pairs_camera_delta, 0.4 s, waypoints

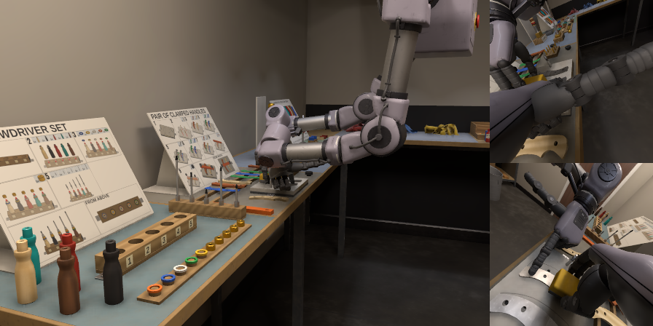R 92 46 1443, 0 99 17, -37 16 -91, 33, tips 12 21 124, 22 69 125, 5 70 125, -12 43 56, -28 40 51. L 154 106 1332, 26 96 8, 1 8 -100, 78, tips 122 -1 32, 31 -148 91, 5 -40 64, -11 -38 59, -27 -36 55. Base. Camera 1196, 0 -98 -18

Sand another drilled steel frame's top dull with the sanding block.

R: position x=+5 y=+7 z=+0 rotation rx=+0.2 ry=+0.1 rz=-0.4 grip=-15 thumb thumb_x=+7 thumb_y=+40 thumb_z=-15 index index_x=-2 index_y=-20 index_z=-6 middle middle_x=+0 middle_y=-19 middle_z=-7 ring ring_x=+0 ring_y=+0 ring_z=+0 little little_x=+0 little_y=+0 little_z=+0 | L: position x=+2 y=+7 z=-3 rotation rx=-2.7 ry=+0.3 rz=+0.1 grip=-15 thumb thumb_x=+0 thumb_y=+0 thumb_z=+0 index index_x=-1 index_y=+11 index_z=+13 middle middle_x=+0 middle_y=+0 middle_z=+0 ring ring_x=+0 ring_y=+1 ring_z=+0 little little_x=+0 little_y=+1 little_z=+1 | base forward=+0 left=+0 turn_left=+0.0
